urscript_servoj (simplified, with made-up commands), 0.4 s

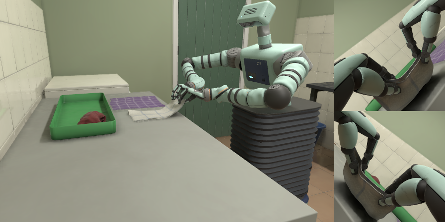R joints 80 58 -84 122 -5 -69 124, 584 -53 61, 67 32 -67, 61 28 74, 0, tips 12 31 106, 15 42 105, 2 40 106. L joints 72 51 -73 119 -2 -69 113, 584 23 61, 67 -32 -67, -61 28 -74, 0, tips 14 -32 106, 19 -43 106, 4 -40 106. Torso joints 136. Base. Camera 1020 1092 346, -31 -91 -28, -95 32 0
right: servoj([1.3959, 1.0176, -1.4582, 2.1229, -0.0829, -1.1965, 2.1675])
right: rq_move(255)
right: set_thumb([0.012, 0.031, 0.106])
right: set_index([0.015, 0.042, 0.105])
right: set_middle([0.002, 0.040, 0.106])
left: servoj([1.2596, 0.8912, -1.2697, 2.0840, -0.0386, -1.1966, 1.9686])
left: rq_move(255)
left: set_thumb([0.014, -0.032, 0.106])
left: set_index([0.019, -0.043, 0.106])
left: set_middle([0.004, -0.040, 0.106])
set_torso([0.136])
set_base([0.000, 0.000, 0.0000])

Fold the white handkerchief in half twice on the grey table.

right: servoj([1.4793, 1.0522, -1.4426, 2.1611, 0.0978, -1.1826, 2.0852])
right: set_thumb([0.015, 0.056, 0.098])
right: set_index([0.017, 0.029, 0.100])
right: set_middle([0.004, 0.032, 0.102])
left: servoj([1.3336, 0.9227, -1.2439, 2.1202, 0.1584, -1.2153, 1.8980])
left: rq_move(254)
left: set_thumb([0.014, -0.054, 0.097])
left: set_index([0.016, -0.028, 0.099])
left: set_middle([0.004, -0.033, 0.103])
